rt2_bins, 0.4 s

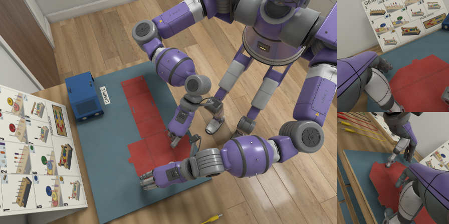R 528 -59 823, 10 1 -99, 99 5 11, 34, tips 16 13 110, 15 80 110, 6 43 74, -10 40 66. L 681 -40 833, 1 -31 -95, -84 52 -18, 96, tips 15 13 123, 21 -106 124, 4 -106 125, -13 -107 122. Base. Camera 825 125 1671, -37 -30 -88, -60 80 -2

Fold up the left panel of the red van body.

0 131 126 140 128 128 128 168 127 128 128 128 128 128 128 128 128 128 128 128 128 128 128 128 128 128 0 127 127 129 128 128 128 128 128 128 128 128 128 128 128 128
